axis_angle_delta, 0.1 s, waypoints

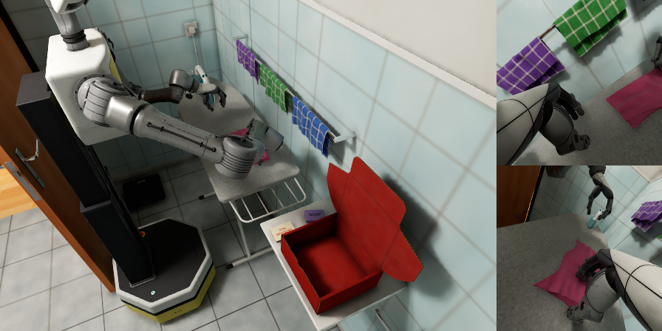R 567 -121 39, -1 11 -99, 1 99 11, 57, tips 13 14 134, 25 87 135, 7 88 135, -11 88 131. L 507 192 140, 21 0 -98, -98 0 -21, 39, tips 14 -23 134, 25 -78 135, 6 -79 135, -11 -79 131. Base. Camera 183 -1079 999, 24 67 -70, 92 -39 -6

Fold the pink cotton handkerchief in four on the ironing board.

right position: 0.0 0.0 -0.4; rotation: 1.00 0.04 0.08 1.2; gripper: 5.1; thumb: 0.0 0.6 -0.1; index: 0.0 -0.3 0.0; middle: 0.0 -0.2 0.0; ring: 0.0 -0.1 0.0
left position: 0.0 -0.1 0.0; rotation: 0.33 0.80 0.51 0.4; gripper: 3.8; thumb: 0.0 0.0 0.0; index: 0.0 0.0 0.0; middle: 0.0 0.1 0.0; ring: 0.0 0.0 0.0
base: 0.0 0.1 0.0
